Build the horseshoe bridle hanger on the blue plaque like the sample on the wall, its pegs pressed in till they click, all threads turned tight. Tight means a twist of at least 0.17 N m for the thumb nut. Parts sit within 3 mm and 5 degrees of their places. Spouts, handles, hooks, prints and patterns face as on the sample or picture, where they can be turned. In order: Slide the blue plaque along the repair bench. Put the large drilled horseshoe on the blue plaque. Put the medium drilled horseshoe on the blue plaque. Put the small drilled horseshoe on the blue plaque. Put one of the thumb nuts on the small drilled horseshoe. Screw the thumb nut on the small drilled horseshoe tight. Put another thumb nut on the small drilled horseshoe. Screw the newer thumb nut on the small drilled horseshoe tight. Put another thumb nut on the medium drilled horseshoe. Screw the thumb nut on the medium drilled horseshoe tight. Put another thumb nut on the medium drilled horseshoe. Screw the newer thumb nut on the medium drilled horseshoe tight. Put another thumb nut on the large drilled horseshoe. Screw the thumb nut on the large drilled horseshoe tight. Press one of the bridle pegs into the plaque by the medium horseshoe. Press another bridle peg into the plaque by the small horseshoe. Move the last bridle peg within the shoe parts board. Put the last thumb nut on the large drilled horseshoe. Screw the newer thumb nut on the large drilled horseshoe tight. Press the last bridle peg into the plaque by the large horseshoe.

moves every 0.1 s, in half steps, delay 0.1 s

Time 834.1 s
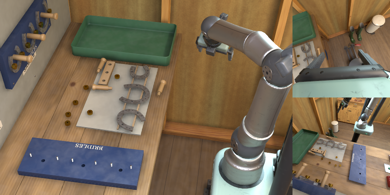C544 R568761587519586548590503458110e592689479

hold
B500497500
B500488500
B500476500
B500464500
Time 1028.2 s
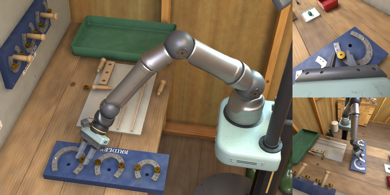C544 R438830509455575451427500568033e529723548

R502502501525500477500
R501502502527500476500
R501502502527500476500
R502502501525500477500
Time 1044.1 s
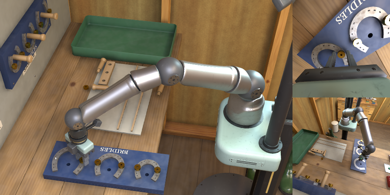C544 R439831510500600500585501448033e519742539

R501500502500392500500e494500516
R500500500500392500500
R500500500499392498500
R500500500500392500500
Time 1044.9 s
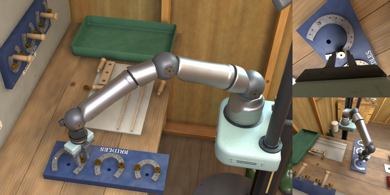C544 R439831511500600500543500590033e516744548

R499500498500462500500
R500500500
hold
R500500500500500500467
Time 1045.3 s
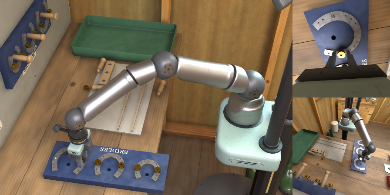C544 R439831511500600500528500596033e516744549

hold
hold
hold
R500500500500526500500
R500500500500570500500
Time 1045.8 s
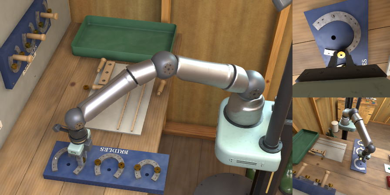C544 R439831511500600500530500595024e516744549

R500500500500600500500
R500500500500606500500
R500500500500608500500
R500500500500608500500
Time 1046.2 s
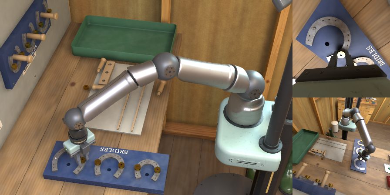C544 R439831511500600500587500550024e517743545

R500500500500608500500
R500502500500608500500
R500500500500608500500
R500500500502608499500e509500471
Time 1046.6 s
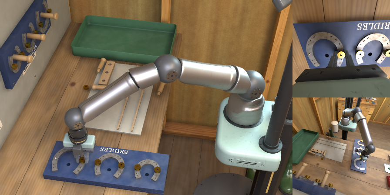C544 R439831511500600499595500469024e519742540

R500500500502608499500
R500500500500608500500
R500500500500608500500
R500500500500608500500
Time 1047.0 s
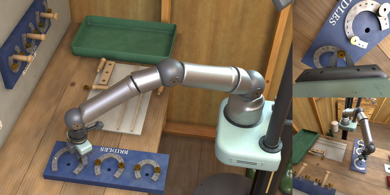C544 R439831511500600500531500405024e521742535

R500500500500608500500
R500500500500610500500
R500500500500608500500
R500500500502608499500
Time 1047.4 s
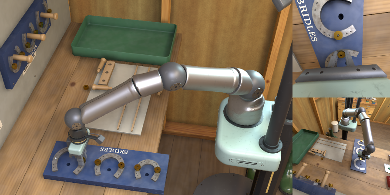C544 R439831511500600500459500409024e522743530

R500500500502608499500
R500500500500608500500
R500500500500608500500
R500500500500608500500e507512473
